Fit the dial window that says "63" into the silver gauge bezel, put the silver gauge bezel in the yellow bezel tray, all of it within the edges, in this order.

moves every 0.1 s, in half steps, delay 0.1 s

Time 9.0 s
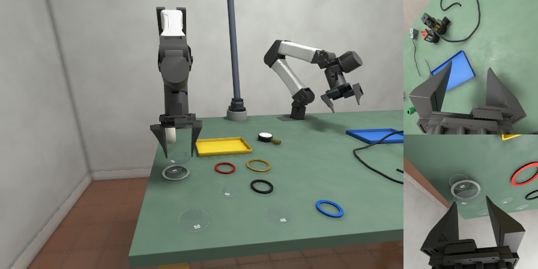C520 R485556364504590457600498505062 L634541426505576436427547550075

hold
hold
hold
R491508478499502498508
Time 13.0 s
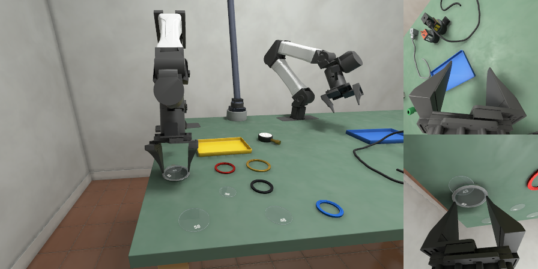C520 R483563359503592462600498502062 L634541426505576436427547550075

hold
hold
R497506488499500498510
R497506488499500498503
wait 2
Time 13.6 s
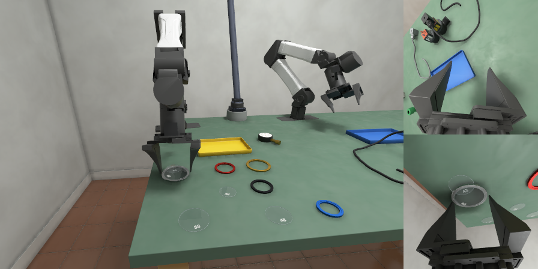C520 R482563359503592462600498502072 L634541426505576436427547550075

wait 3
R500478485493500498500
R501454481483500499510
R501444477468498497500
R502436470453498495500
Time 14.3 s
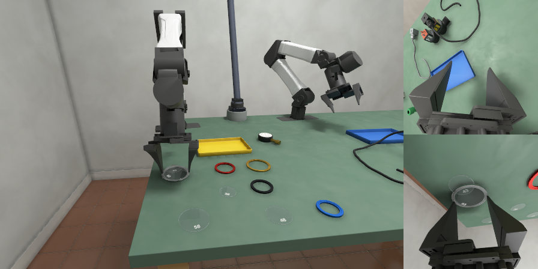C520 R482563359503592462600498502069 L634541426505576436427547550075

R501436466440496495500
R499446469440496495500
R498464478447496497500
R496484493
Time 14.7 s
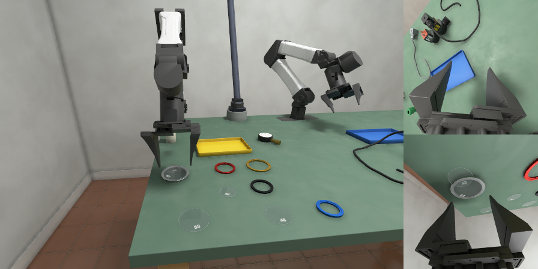C520 R483557358504584446600497503075 L634541426505576436427547550075

R495510504477496499500
R496532507492496500500
R496530501
hold
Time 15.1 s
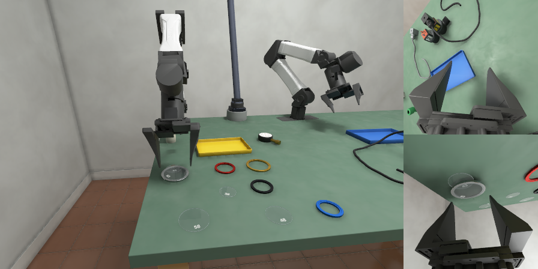C520 R482559360505578438600497504075 L634541426505576436427547550075

hold
R498516499500498500500
R498516501
R496518495504500499500
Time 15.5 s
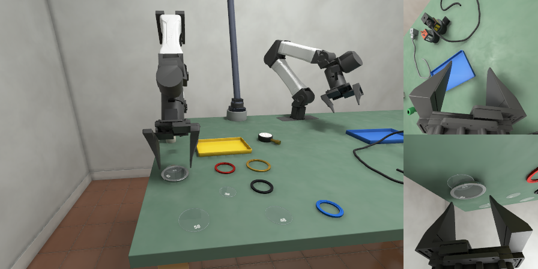C520 R482559359505577436600497504075 L634541426505576436427547550075

R495518489
R494520487
R494518487504500501500
R495510485502500499500
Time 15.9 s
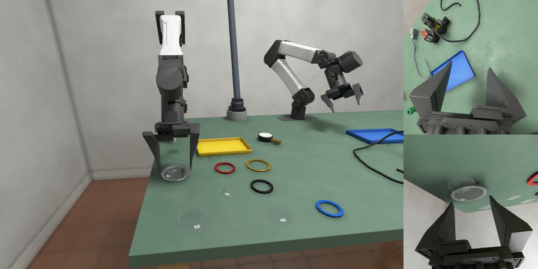C520 R482561359505578437600497504075 L634541426505576436427547550075

R497506484502500499500
R499510490
R501516496504498501500
R501516498
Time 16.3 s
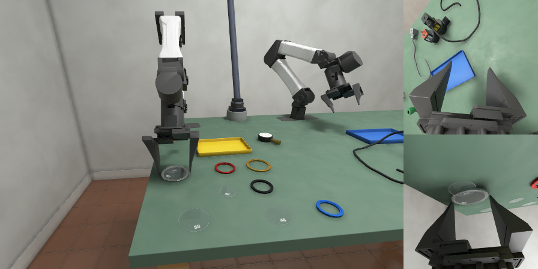C520 R482563359505579439600497504075 L634541426505576436427547550075

R501514498
hold
hold
R499510498504498499491
hold
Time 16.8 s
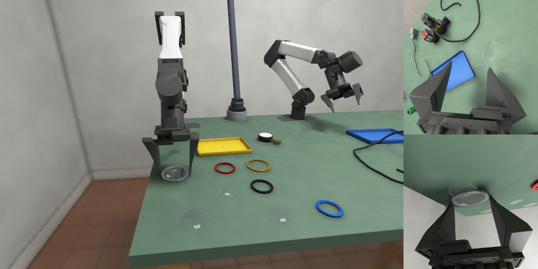C520 R482564359505579439600497504075 L634541426505576436427547550075

hold
R501510498
R501510498504498499494
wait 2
R501474489493498498500
R509442489485496498500
R540422509489484499500
R575412536496470499500
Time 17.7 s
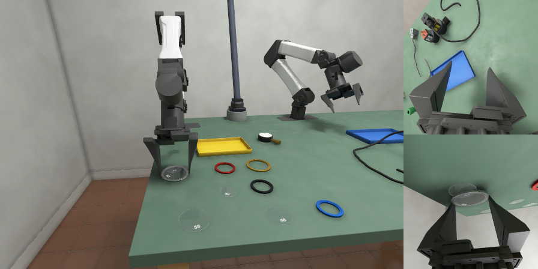C520 R482563359505579439600497504070 L634541426505576436427547550075

R605422573502462501500
R627446605509458503500
R625470622509458503500
R610490632509460503500
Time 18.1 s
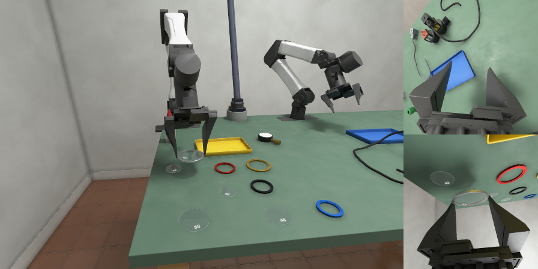C520 R497552366515577438598497519070 L634541426505576436427547550075

R590508642509464503500
R574512639506466505500
R569506621498468501500
R563502602491472497500
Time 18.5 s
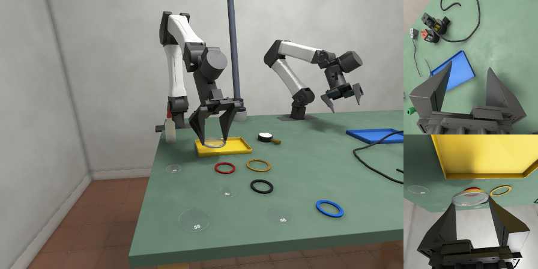C520 R512551384526579444592497540070 L634541426505576436427547550075

R549504581490476495500
R536508560490482495500
R524514541492486494500
R516516527494488495500
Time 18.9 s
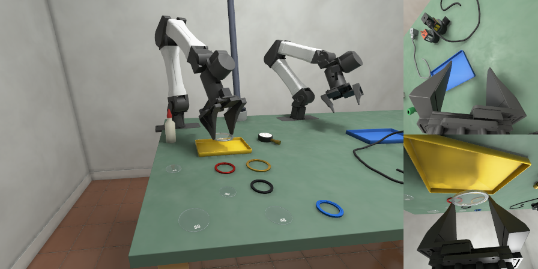C520 R519553398535577447585497553070 L634541426505576436427547550075

R511512516497490497500
hold
hold
hold
R509518495497498497500
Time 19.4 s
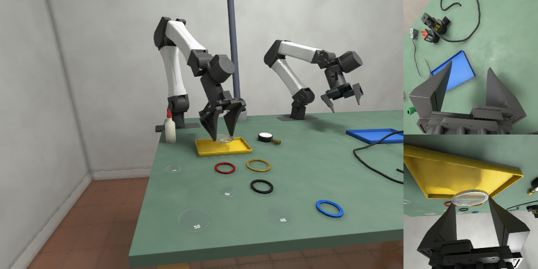C520 R520555400537577448583497555070 L634541426505576436427547550075

R512540490498502499500
R510552491500504500500
R508558493
R505546496501502502500
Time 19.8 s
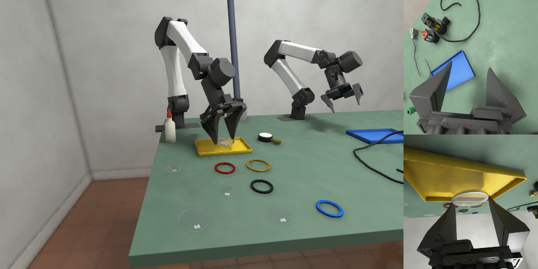C520 R521559399537578449583497555070 L634541426505576436427547550075

R507530496498502501500
R507520496498502499500
R504520499500502500500
R499524504503502503500
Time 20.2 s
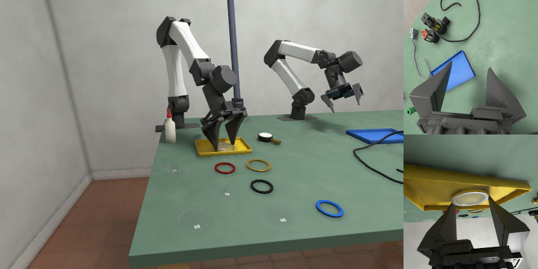C520 R521563399536578449583497555070 L634541426505576436427547550075

R497526509506502505500
hold
R493526512508500506500
hold
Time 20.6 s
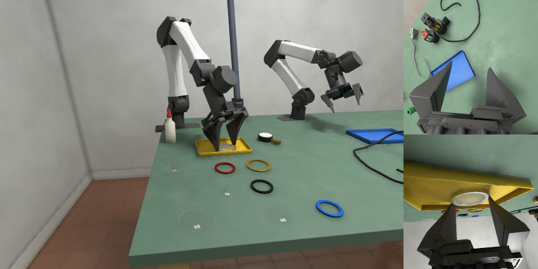C520 R522563398537577448584497555070 L634541426505576436427547550075

hold
R500500500500500500500
hold
hold
hold
R500500500
hold
hold
hold
R500500500
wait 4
R500500500500500500510
hold
hold
hold
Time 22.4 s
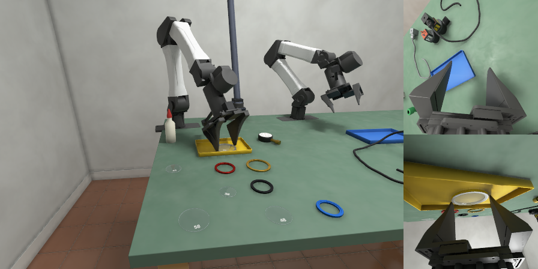C520 R522563398537577448584497555075 L634541426505576436427547550075

R501494502
R502476501495500497500
R494454514
R472424540506502507500
R455396561514502511500
R448374570514502511500
R451372567508502506500
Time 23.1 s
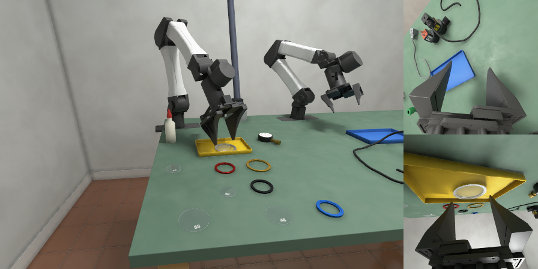C520 R521556400537576447583497555075 L634541426505576436427547550075

R455392561503502503500
R462426555502502501500
R473460541
hold
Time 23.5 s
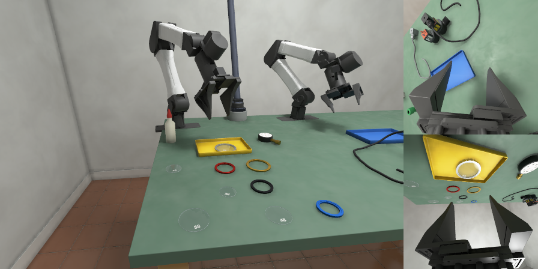C520 R516537406539574446583497555075 L634541426505576436427547550075

R490492515
hold
hold
hold
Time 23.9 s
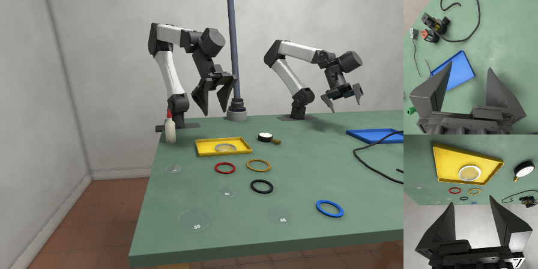C520 R514536409537577448583497555075 L634541426505576436427547550075

hold
hold
hold
hold
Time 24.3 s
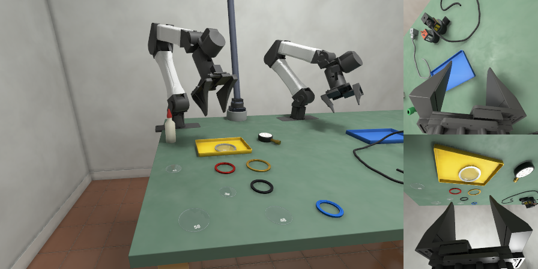C520 R514536409537577448583497555075 L634541426505576436427547550075

hold
hold
hold
hold
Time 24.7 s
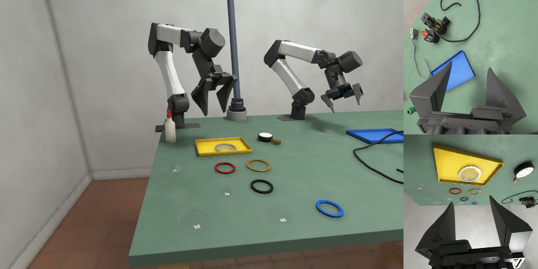C520 R514536409537577448583497555075 L634541426505576436427547550075

done
